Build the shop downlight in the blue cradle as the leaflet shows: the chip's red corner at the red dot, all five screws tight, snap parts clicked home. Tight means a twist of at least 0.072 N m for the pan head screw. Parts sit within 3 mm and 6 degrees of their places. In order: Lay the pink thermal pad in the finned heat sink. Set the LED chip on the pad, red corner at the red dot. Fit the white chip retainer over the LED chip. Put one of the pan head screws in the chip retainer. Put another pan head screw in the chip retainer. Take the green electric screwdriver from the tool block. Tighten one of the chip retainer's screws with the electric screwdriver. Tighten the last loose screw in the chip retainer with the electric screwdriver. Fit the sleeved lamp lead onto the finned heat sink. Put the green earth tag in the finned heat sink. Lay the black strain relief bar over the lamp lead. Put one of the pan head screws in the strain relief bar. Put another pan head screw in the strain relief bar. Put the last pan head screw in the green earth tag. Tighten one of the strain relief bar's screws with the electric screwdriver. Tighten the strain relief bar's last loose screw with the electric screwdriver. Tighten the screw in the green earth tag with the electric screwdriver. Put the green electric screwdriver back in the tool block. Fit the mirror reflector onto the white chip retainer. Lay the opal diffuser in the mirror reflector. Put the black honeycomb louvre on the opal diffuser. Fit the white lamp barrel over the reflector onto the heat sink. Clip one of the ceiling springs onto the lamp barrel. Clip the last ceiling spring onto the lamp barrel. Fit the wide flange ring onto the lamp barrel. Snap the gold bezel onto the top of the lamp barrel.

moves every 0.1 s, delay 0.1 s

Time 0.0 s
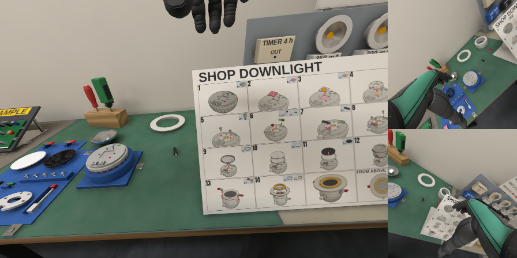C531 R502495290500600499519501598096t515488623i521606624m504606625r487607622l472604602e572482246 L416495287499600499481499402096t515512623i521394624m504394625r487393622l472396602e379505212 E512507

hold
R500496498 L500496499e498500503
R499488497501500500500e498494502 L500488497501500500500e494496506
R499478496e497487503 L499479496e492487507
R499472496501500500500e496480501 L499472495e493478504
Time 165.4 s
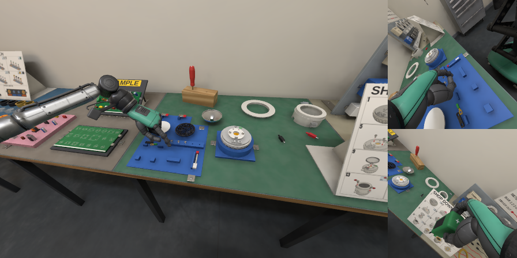C541 R631503281498600500500500600037t515518625i524570625m506570626r490543556l478542551e626523211 L464592337497600500402497518000t533422595i529390622m505460564r490463559l478462555e391543280 E511527

L541501465501500506500
L538504467501500506500
L527509476501500504500
L516513486
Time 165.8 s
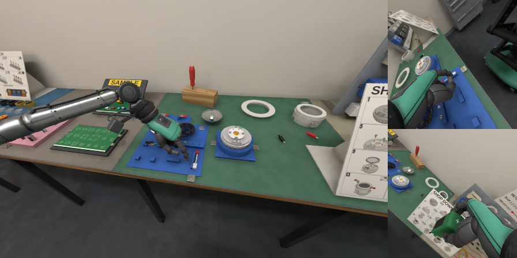C541 R631503281498600500500500600037t515518625i524570625m506570626r490543556l478542551e626523211 L479593323487599502402487518000t533422595i529390622m505460564r490463559l478462555e394542283 E511527

L506510494500500500500
hold
hold
L499500499
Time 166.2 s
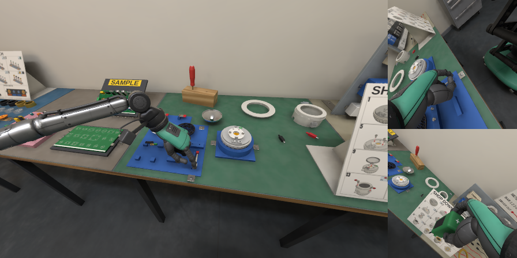C541 R631502281498600500500500600037t515518625i524570625m506570626r490543556l478542551e626523211 L482596321486599502403486518000t533422595i529390622m505460564r490463559l478462555e395543284 E511527

hold
hold
hold
L500504500
L499508500
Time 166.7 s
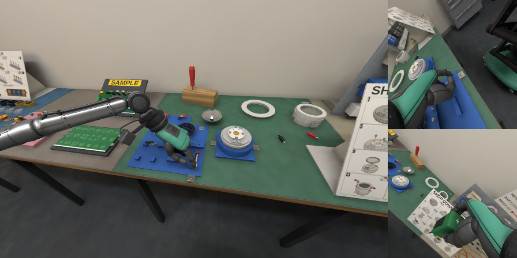C541 R631502281498600500500500600037t515518625i524570625m506570626r490543556l478542551e626523211 L482596321487599502403486518000t533422595i529390622m505460564r490463559l478462555e394543284 E511527

L499511500
L499509501
L500506502
L500502504
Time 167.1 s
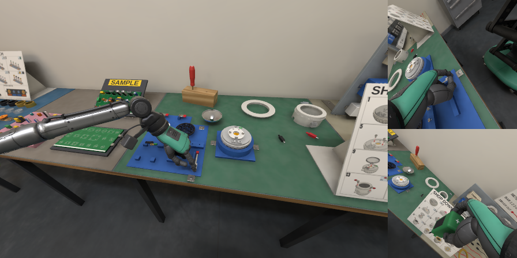C541 R631502281498600500500500600037t515518625i524570625m506570626r490543556l478542551e626523211 L482600321487599502403486518000t533422595i529390622m505460564r490463559l478462555e394544284 E511527

L501500505
L501499505
L500496504
L500493503
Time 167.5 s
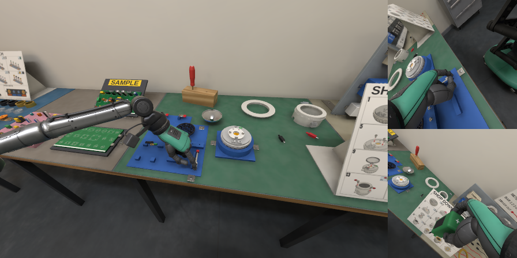C541 R631502281498600500500500600037t515518625i524570625m506570626r490543556l478542551e626523211 L482601323487599502403486518000t533422595i529390622m505460564r490463559l478462555e395545284 E511527

L500488501
L500485499
L500484498
L500487499
